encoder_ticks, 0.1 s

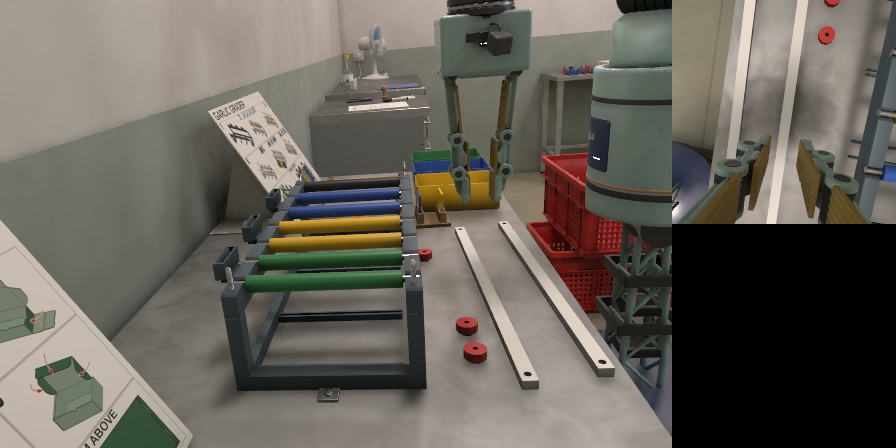R joints -49 41 116 0 22 136, 483 515 152, 0 1 -100, 100 4 0, 32. Torso joints 235. Base. Camera 599 1302 372, 13 -94 -32, -99 -10 -9
1495,2511,3372,2051,2303,3596,32,235,0,0,2048

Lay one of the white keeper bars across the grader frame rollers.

1493,2514,3366,2045,2313,3605,32,235,0,0,2048
